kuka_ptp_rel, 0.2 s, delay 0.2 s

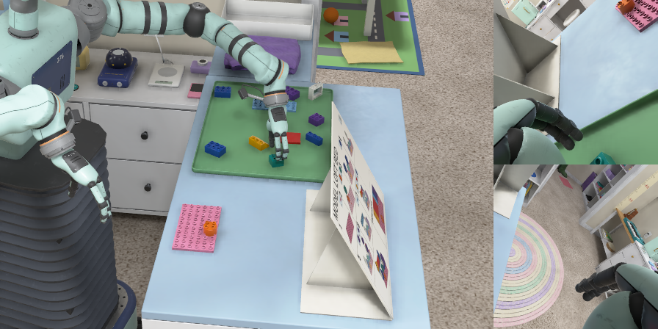R joints 111 117 -84 133 -126 90 -143, 413 -390 272, 0 0 -100, 93 -38 0, 81, tips 13 -10 103, 18 89 104, 3 90 105. L joints 72 58 -65 76 116 -56 -15, 618 209 51, 0 0 -100, -58 82 0, 46, tips 13 -10 104, 18 -68 105, 4 -68 105. Torso joints 202. Base. Camera 1026 -1397 1204, -23 77 -59, 95 31 3

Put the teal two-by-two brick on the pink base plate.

L: PTP_REL {A1 0.00, A2 0.02, A3 -0.01, A4 0.05, A5 -0.02, A6 0.02, A7 0.03}
L: GRIP(46.5)
